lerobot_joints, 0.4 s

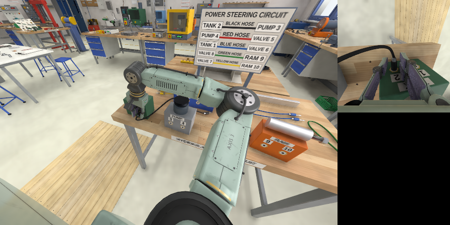R joints 16 104 -78 109 102 -85 96, 583 346 57, 6 21 -98, 0 98 21, 30. Torso joints 585. Base. Head 22 42. Camera 234 31 471, 69 27 -67, 37 -93 0
{"j1.pos": 16.1, "j2.pos": 103.7, "j3.pos": -78.0, "j4.pos": 109.4, "j5.pos": 102.2, "j6.pos": -84.7, "j7.pos": 96.1, "grip.pos": 25, "t1.pos": 585.3, "forward.pos": 0.0, "left.pos": 0.0, "turn_left.pos": 0.0, "pan.pos": 21.8, "tilt.pos": 42.4}

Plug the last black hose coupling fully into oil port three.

{"j1.pos": 16.2, "j2.pos": 104.2, "j3.pos": -77.2, "j4.pos": 109.7, "j5.pos": 102.8, "j6.pos": -85.2, "j7.pos": 96.4, "grip.pos": 27, "t1.pos": 585.4, "forward.pos": 0.0, "left.pos": 0.0, "turn_left.pos": 0.0, "pan.pos": 21.8, "tilt.pos": 42.4}
